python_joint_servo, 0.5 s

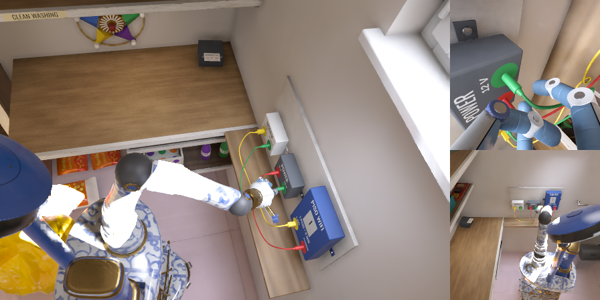R joints 78 8 -13 117 -112 -35 -54, 191 -510 1070, 51 -56 -65, 13 80 -59, 29, tips 0 28 103, 17 9 146, -16 9 146. Torso joints 496. Base. Camera -361 -219 2236, 51 -9 -85, 2 -99 11
arm.servo_j([1.357, 0.134, -0.219, 2.033, -1.961, -0.606, -0.941])
arm.gripper.move(0.029)
arm.move_thumb(0.000, 0.028, 0.103)
arm.move_index(0.017, 0.009, 0.146)
arm.move_middle(-0.016, 0.009, 0.146)
torso.move(0.496)
base.move(0.000, 0.000, 0.000)

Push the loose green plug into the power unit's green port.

arm.servo_j([1.592, -0.085, -0.063, 2.137, -2.129, -0.703, -0.819])
arm.gripper.move(0.061)
arm.move_thumb(0.000, -0.041, 0.147)
arm.move_index(0.035, 0.021, 0.146)
arm.move_middle(-0.035, 0.021, 0.146)
